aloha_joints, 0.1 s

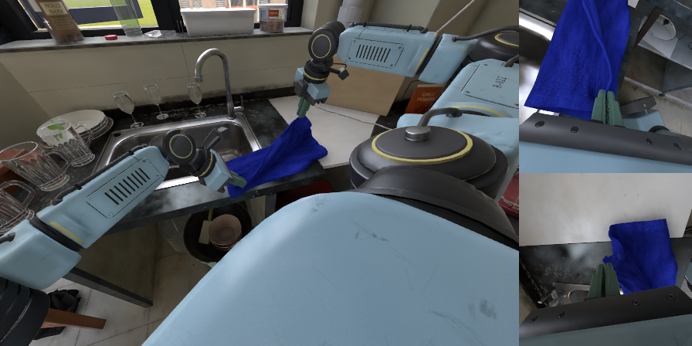R joints 68 108 -66 108 90 -79 -60, 295 -603 816, 21 -11 -97, -85 47 -24, 3. L joints 74 -21 -87 59 101 -61 -44, 315 -307 721, -32 -55 -77, -89 45 5, 3. Torso joints 73. Camera 69 -65 1106, 42 -56 -71, -80 -60 0
[1.285, -0.368, -1.513, 1.023, 1.755, -1.062, -0.766, 0.03, 1.190, 1.892, -1.157, 1.879, 1.579, -1.376, -1.043, 0.03, 0.073]

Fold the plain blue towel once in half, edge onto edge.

[1.300, -0.363, -1.518, 1.047, 1.739, -1.051, -0.719, 0.01, 1.193, 1.899, -1.156, 1.878, 1.587, -1.377, -1.069, 0.02, 0.073]
